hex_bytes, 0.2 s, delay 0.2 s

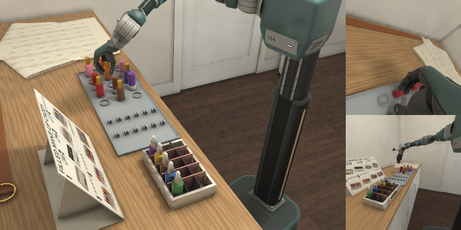R -254 729 1263, 1 100 0, -92 1 38, 26, tips 15 26 124, 23 68 125, 6 68 125, -10 40 66, -21 39 59. Base. Camera 913, 1 60 80, 100 -2 0

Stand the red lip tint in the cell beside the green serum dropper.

71295B92D80B7FB806BA0800800800800800800800800800800800800800800800800800800
